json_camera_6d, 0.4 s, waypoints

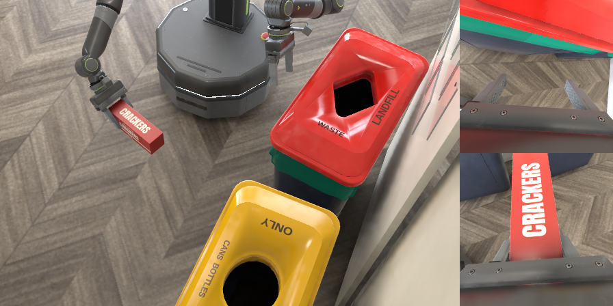R -345 -112 1776, 51 79 35, -67 62 -41, 59. L 160 -240 1645, 10 86 50, -48 48 -73, 100. Camera 1867, 2 -54 -84
{"right": {"position": [-0.345, -0.112, 1.776], "rotation": [0.542, 0.029, -0.840, -0.671, 0.616, -0.412], "gripper": 0.059}, "left": {"position": [0.160, -0.240, 1.645], "rotation": [0.872, 0.167, -0.460, -0.479, 0.483, -0.733], "gripper": 0.100}}

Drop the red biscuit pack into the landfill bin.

{"right": {"position": [-0.287, -0.165, 1.703], "rotation": [0.753, -0.258, -0.606, -0.302, 0.682, -0.666], "gripper": 0.055}, "left": {"position": [0.070, -0.243, 1.643], "rotation": [0.930, 0.355, -0.092, -0.265, 0.479, -0.837], "gripper": 0.100}}
